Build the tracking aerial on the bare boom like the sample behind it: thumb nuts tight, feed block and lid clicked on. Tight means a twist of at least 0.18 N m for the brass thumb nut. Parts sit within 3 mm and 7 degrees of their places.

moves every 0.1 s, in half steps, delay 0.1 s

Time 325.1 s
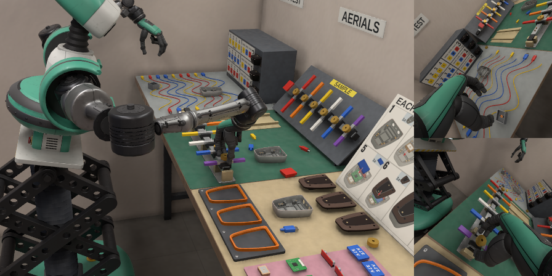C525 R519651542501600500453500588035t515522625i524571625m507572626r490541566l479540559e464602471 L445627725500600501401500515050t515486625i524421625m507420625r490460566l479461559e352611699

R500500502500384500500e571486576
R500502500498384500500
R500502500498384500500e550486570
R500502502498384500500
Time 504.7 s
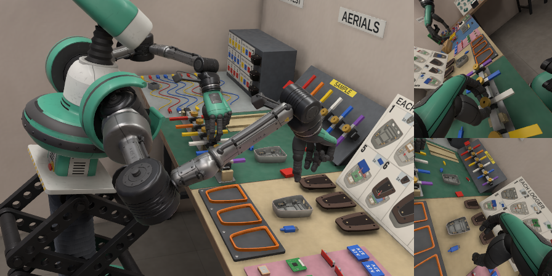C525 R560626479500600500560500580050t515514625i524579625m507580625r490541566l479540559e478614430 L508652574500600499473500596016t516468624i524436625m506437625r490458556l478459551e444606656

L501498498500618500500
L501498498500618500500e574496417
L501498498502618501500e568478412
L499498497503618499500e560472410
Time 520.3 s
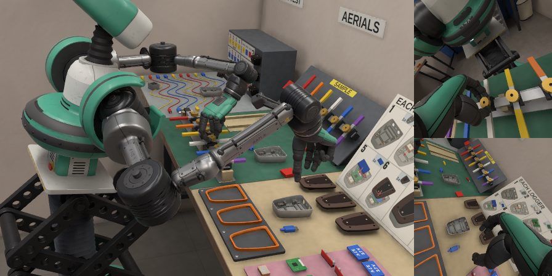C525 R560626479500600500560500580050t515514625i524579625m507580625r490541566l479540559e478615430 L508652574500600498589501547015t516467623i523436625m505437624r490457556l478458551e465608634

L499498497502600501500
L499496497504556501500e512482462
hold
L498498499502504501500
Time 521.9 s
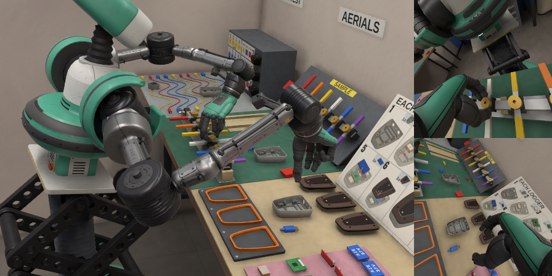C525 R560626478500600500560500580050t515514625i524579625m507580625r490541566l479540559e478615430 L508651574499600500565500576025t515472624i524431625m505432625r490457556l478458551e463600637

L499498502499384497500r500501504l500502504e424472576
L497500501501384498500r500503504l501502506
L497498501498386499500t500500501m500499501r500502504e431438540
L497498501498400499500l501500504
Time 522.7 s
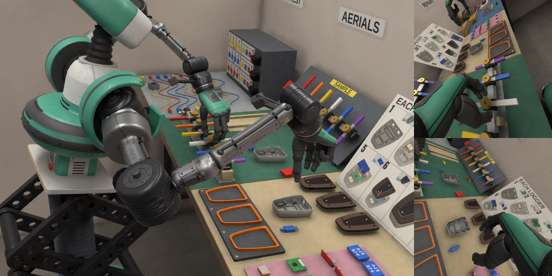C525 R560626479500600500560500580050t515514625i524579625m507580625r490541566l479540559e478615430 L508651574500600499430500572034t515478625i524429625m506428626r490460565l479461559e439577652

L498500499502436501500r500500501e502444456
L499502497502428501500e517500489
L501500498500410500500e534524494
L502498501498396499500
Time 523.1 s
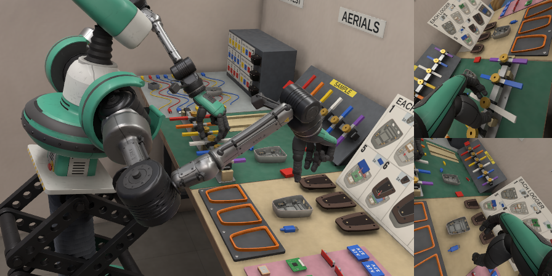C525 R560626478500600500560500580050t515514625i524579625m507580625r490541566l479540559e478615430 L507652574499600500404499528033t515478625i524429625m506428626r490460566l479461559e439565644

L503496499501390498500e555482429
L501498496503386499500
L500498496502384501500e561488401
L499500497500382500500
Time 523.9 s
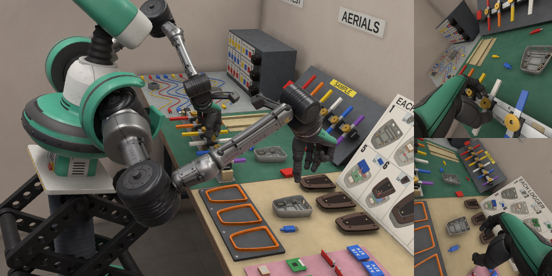C525 R560626478501600500560500580050t515514625i524579625m507580625r490541566l479540559e478615430 L508652573500600499480499402033t515478625i524429625m506428626r490460566l479461559e462571618

L496504500501440503500
L496502500499478502500
hold
L498500499
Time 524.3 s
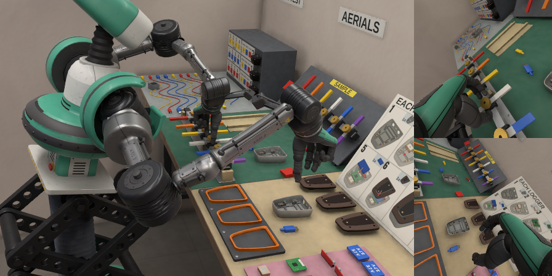C525 R560626478500600500560500580050t515514625i524579625m507580625r490541566l479540559e478615430 L508652573500600500518500402033t515478625i524429625m506428626r490460566l479461559e469587618

hold
Lt500498500m500502500
L502500501500502500500t500492500i500506501m500507500
L502498501500504500500t500489500i500511501m500511500
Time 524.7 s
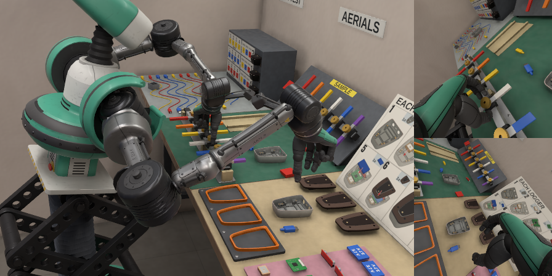C525 R560626478500600500560500580050t515514625i524579625m507580625r490541566l479540559e478615430 L508652573499600500518500402032t515476625i524429625m506430626r490460566l479461559e469587618

L502496501500508500500t500494500i500508500m500506500
L500498500500512500500m500505499
L500500500500524500500t500490497i499507498m500505498r500500499
L500498500500540500500t502479492i498512496m500510495r500500497l501500498e494504521
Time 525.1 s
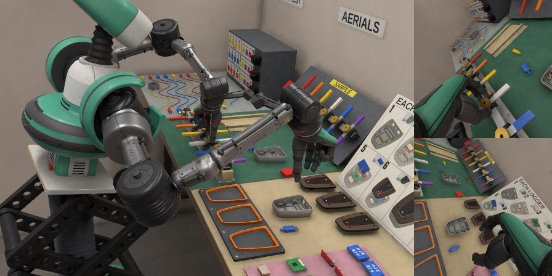C525 R560626479500600500560500580050t515514625i524579625m507580625r490541566l479540559e478615430 L508652573499600500510500401019t516471625i524436626m506437626r490460566l479461559e469587618

Re498496499 L500498500498568499500t503471488i498516494m500513493e482470530
L500498500498596499500t502473489r500500497l501499497e462440539
L497496501500612500500t503471488i497516494m499514494r500500497
L497498501500616500500t503470487i496516494r500500497l501500497
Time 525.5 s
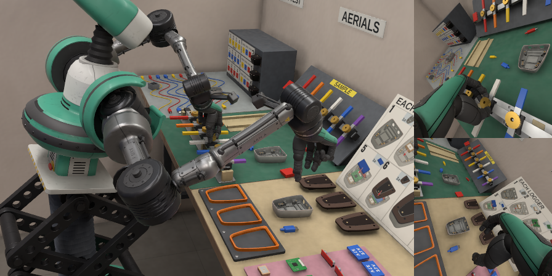C525 R560626479500600500560500580050t515514625i524579625m507580625r490541566l479540559e478615430 L508652573500600499455499411015t516468624i525437626m506437625r490460562l479461557e465580624

L499498502500616500500t502471488r500500497l500500498
L499498502500616500500t502472488m501513494r500500497l500500498
L499498502500616500500t501473489i498515495m501512495l500500498e426518592
L499498502500616500500t501474490i498514495m501511495r499499498l500499498
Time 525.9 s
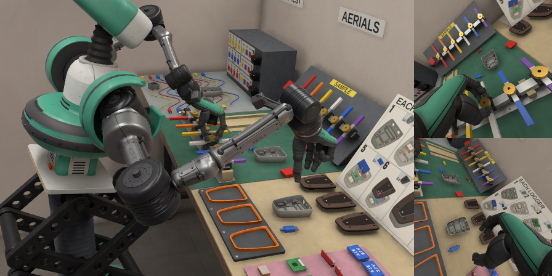C525 R560626479500600500560500580050t515514625i524579625m507580625r490541566l479540559e478614430 L508652573499600500403499475015t516468624i524437626m506438625r491460559l479460554e453580642

L499498502498606499500t501475490l500499498
L501498503497594501500t500477491i497513495m500510495e456526543
L502498501497586501500t500478492i497512496r500499499l500499499
L502498501498582499500m500510496
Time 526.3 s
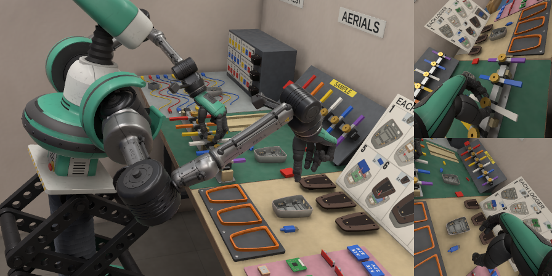C525 R560626479500600500560500580050t515514625i524579625m507580625r490541566l479540559e478615430 L507652574499600500413500548016t516468624i524437625m506438625r490459557l479459552e441585655

L502496501498580499500r500498499l500499499
L502498501499582502500t500477491i498513496e519586505
L502498501499592502500e535608492
L502498501499604502500
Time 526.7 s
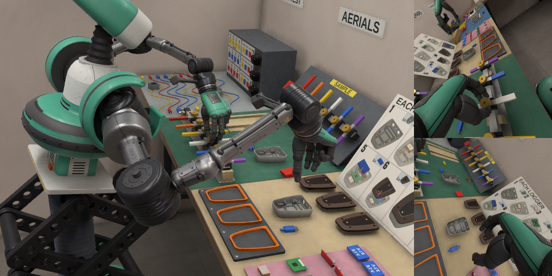C525 R560626478501600500560500580050t515514625i524579625m507580625r490541566l479540559e478615430 L508652574500600500455500589016t516468624i525437626m506437625r490458556l478458551e441597658

L500498500500614500500
L501498498500618500500
L501498498500618500500e577506422
L501496498500618500500e573484415
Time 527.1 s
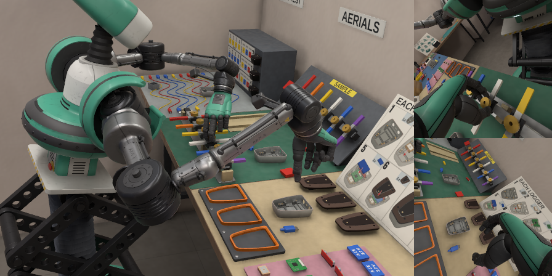C525 R560626479500600500560500580050t515514625i524579625m507580625r490541566l479540559e478615430 L508652574500600499535501594016t517468624i525437626m507437625r490457556l478458551e453610649

L501496498502618501500
L501496498502618501500e557462408
L499496497503618499500e544436414
L499496497503612499500e532440422
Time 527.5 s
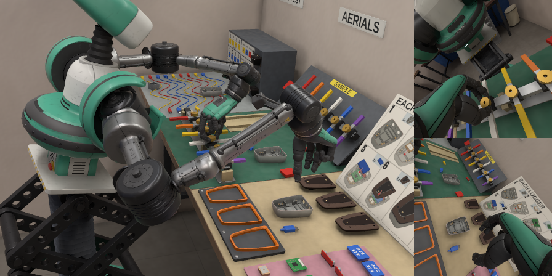C525 R560626479500600500560500580050t515514625i524579625m507580625r490541566l479540559e478615430 L508652574499600498594502535016t517468624i525437626m507437625r490457556l478458551e467607631

L501496498503574499500
L500496500504530500500t498478492m499510495
hold
hold
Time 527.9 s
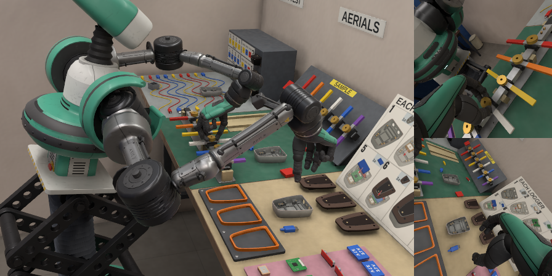C525 R560626479500600500560500580050t515514625i524579625m507580625r490541566l479540559e478615430 L508652573499600498600501491015t518468624i525437626m506438625r490457556l478458551e471600621

hold
hold
L499496502
L499494502
Lt496478492i497514495
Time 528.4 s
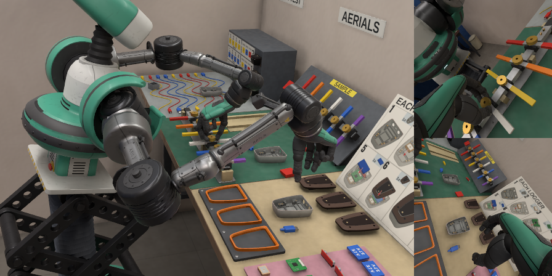C525 R560626478500600500560500580050t515514625i524579625m507580625r490541566l479540559e478615430 L508652573499600499600501492015t518468624i525437626m505438625r490457556l478458551e471599620

hold
hold
L499496502500496500500t497488496i498508498m501505498
L499494502500486500500t500499500i500501500m500501500
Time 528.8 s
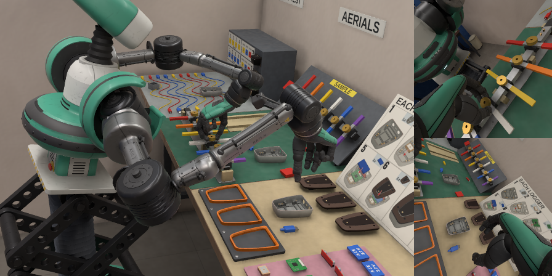C525 R560626478500600500560500580050t515514625i524579625m507580625r490541566l479540559e478615430 L508652574499600500600501492015t517468624i524437626m505438625r490457556l478458551e471599620

L499494502498462499500t501501500i500499500m500499500e491496522
L499494502498438499500t501501500i500499500m500499500
L499494502500416500500t501501499i500498499m500498499
L499498502500400500500t500502499i500498499m500498499e464502572
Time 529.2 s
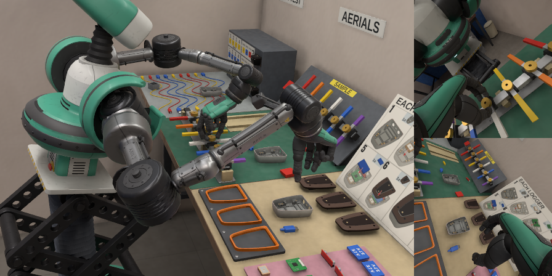C525 R560626478500600500560500580050t515514625i524579625m507580625r490541566l479540559e478615430 L508651574500600499597501526021t518471625i525434626m505436626r490457556l478458551e469599625

L499500502500392500500t499507500i500493500m500493500r500502502l500501501
L497500501498390499500t498507500i499494500m500493500r500502506l501502505e439492586
L497500501498392499500i499497500m501495500r500500505l500501504
L497500501498392499500m501499500r500500503l501502504e430476572
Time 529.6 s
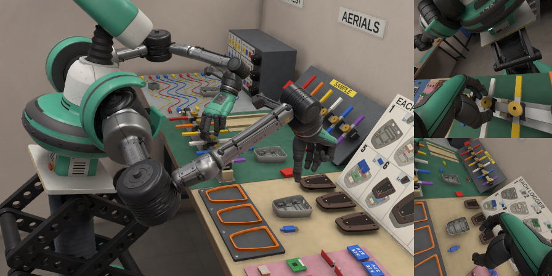C525 R560626479500600500560500580050t515514625i524579625m507580625r490541566l479540559e478615430 L508651574500600500550500586033t517477624i524428626m505429625r490459560l478460554e460599641

L498502499498390499500t499500500r500500502l501502503
L498500499498398499500r500500502l501501503e433454545
L496500499498436499500r500500502
L496498499498476499500r500500502
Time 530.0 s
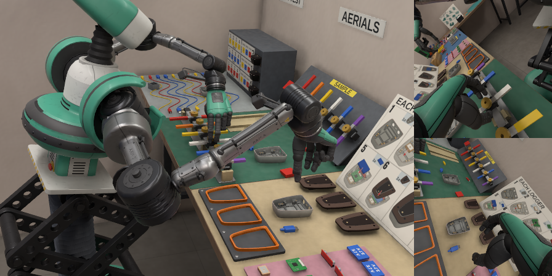C525 R560626479500600500560500580050t515514625i524579625m507580625r490541566l479540559e478615430 L508651574499600499479501598034t516478624i524429626m506428625r490459563l479462558e446592653

L500500500r500500502l500500501
Ll500500501
Lr500501501
Lr500501501
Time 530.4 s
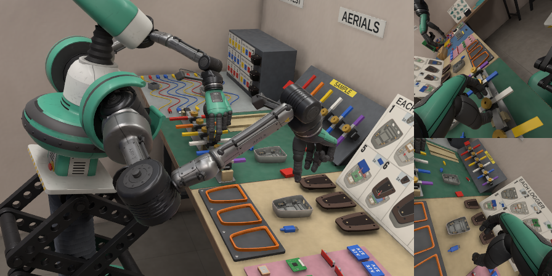C525 R560626479500600500560500580050t515514625i524579625m507580625r490541566l479540559e478615430 L508651574499600499474501597034t516478624i524429626m506428625r490459565l479461559e444590654

L498502499
hold
L500502500
hold
hold
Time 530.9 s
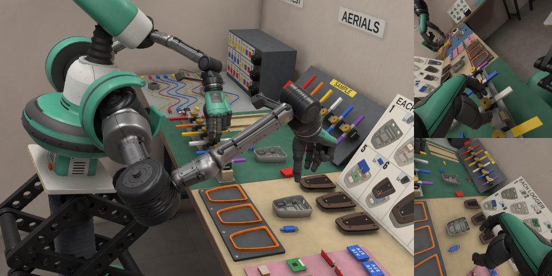C525 R560626478500600500560500580050t515514625i524579625m507580625r490541566l479540559e478615430 L508651574499600499475501597034t516478624i524429626m506428625r490460566l479461559e444590654

hold
L498500499500502500500t499495500i500506500m500506500
L498500499500506500500t499490500i500512500m500511500
L500500500500510500500t500497500i500503500m500503500
L500498500501516498500t501491498i499505498m500504498r500500499l500499499
L499498502501526498500t502480493i498509496m499508495r500500497l500499498
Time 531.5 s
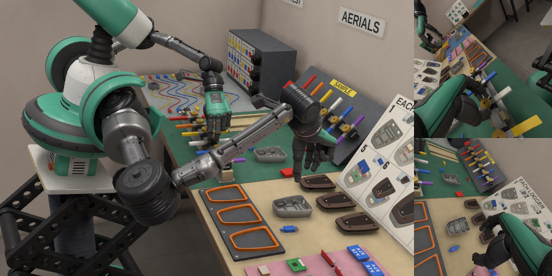C525 R560626478500600500560500580050t515514625i524579625m507580625r490541566l479540559e478615430 L508652574499600499479501598021t515472624i524436626m506435626r490460566l479461559e444591654

L499500502500532500500t503469487i498516494m499514493l501500497
L500498500500534500500t503470487i498517494m499514494r500500497l501499497
L501498498500536500500r500500497e524512483
L501498498500536500500t502472488m500514494r500500497l500500498
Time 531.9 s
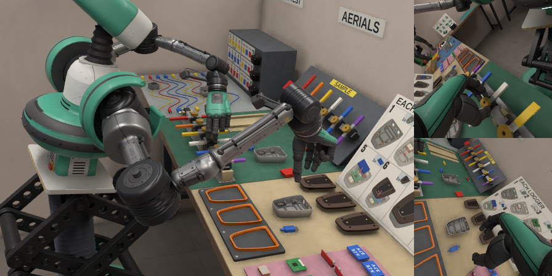C525 R560626479500600500560500580050t515514625i524579625m507580625r490541566l479540559e478615430 L508652574500600499500501600015t516467623i524436625m505437624r490460563l479461556e448596653

L501498498500536500500r500500497l500500498
L500498500500536500500t499472488r500500497l500500498
L498498499500534500500e523504479
L498498499502526501500t497472488i497517494m501512495r500499498l500499498
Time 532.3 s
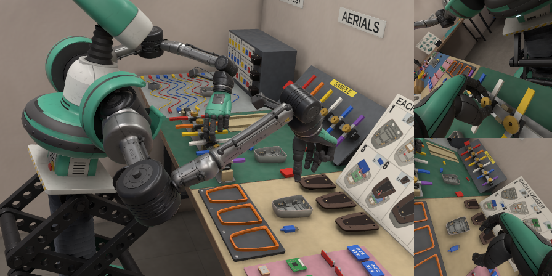C525 R560626478500600500560500580050t515514625i524579625m507580625r490541566l479540559e478615430 L508652574500600499526501597014t520467623i524436625m505438624r490460559l479460553e453598649

L498498499502518501500
L498498499500512500500
L498498499500512500500t496472488r499499499l500499499
L497498501500512500500
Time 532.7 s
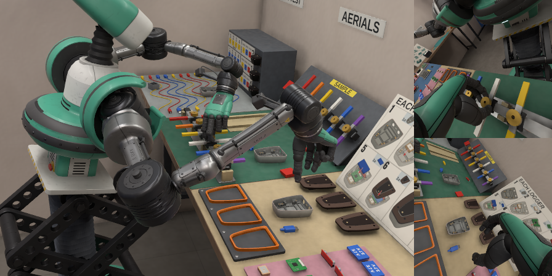C525 R560626478500600500560500580050t515514625i524579625m507580625r490541566l479540559e478615430 L508652574500600499540501592015t520467623i524436625m506438624r490459557l478459552e456599646

L497498501500512500500
L498498499500512500500t495472488m500513494r500498499
L498498499500514500500
L498498499500514500500
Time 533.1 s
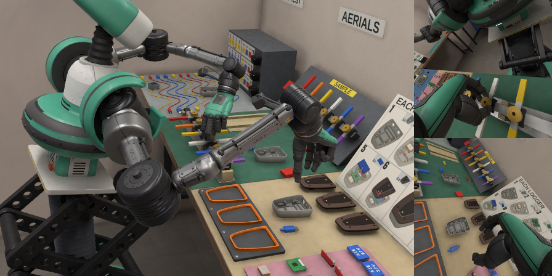C525 R560626478500600500560500580050t515514625i524579625m507580625r490541566l479540559e478615430 L508652574500600499547501588015t519467623i524436625m506438624r490458556l478458551e457599644

L498498499500512500500t494472487
L498498499500512500500
L498498499500512500500
L500498500500512500500
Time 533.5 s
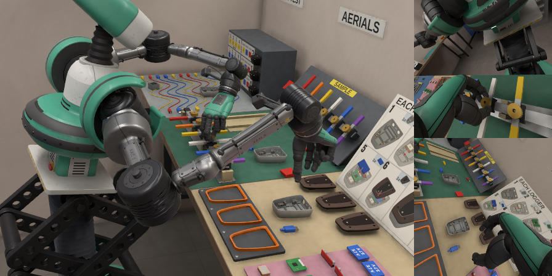C525 R560626479500600500560500580050t515514625i524579625m507580625r490541566l479540559e478615430 L508652574500600499555501584015t518467623i524437625m506438624r490457556l478458551e459600642

L500498500500514500500e509494486
L498498499500498500500
Lt494472487
hold
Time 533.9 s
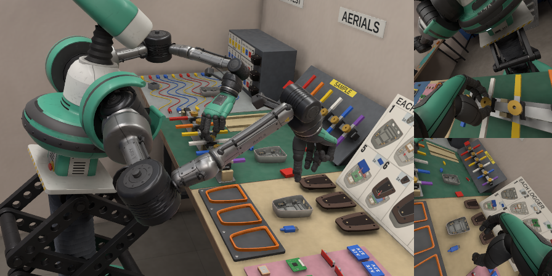C525 R560626478500600500560500580050t515514625i524579625m507580625r490541566l479540559e478615430 L508652574500600499559501581015t517467623i524437625m506438624r490457556l478458551e460599641

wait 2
Lt496480492i498511496m500509496
Lt499494498i499503499m500503499
Lt500501500i500499500m500499500
L500498500t500501500i500499500m500499500
Lt499501500i500498500m500498500
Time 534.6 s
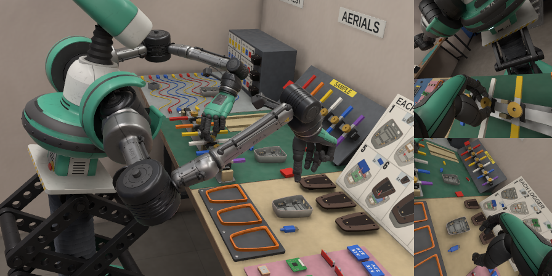C525 R560626478500600500560500580050t515514625i524579625m507580625r490541566l479540559e478615430 L508652574500600499557501582018t517469623i524436625m505437625r490457556l478458551e459599642

L499496504t499502500i500498500m500497500
L494484510t499507500i500494500m500493500r500501502l500501501
L489472524500496500500t499513500i500489500m501486500r500502504l501502503
L481472550500478500500t499516500i500484500m501480499r500501503l501502506
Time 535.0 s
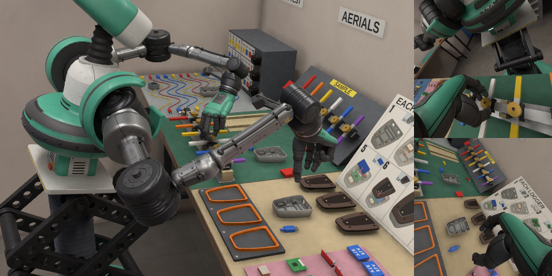C525 R560626478500600500560500580050t515514625i524579625m507580625r490541566l479540559e478615430 L508650575499600499558501582025t516472624i524432625m505432625r490457556l478458551e459599642

L471478575500458500500t500516500i499485500m501484500r500501506l500500504
L465484587500442500500i499491500m500493500l500501502
L462488588500432500500t500506501m500499501r500501505l500500502e385490578
L463490586500426500500r500500502e376490566
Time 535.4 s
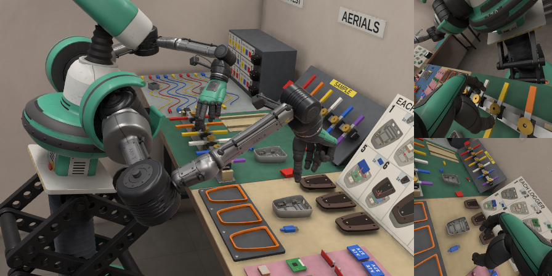C525 R560626479500600500560500580050t515514625i524579625m507580625r490541566l479540559e478615430 L502645589500600499533501594062t515491624i524414625m506413625r490459563l478460556e444598656

L465492585500426500500r500500502e373494552
L465492587500426500500l500500502e374498538
L465496587500426500500e377506526
L465496587500426500500e377512515
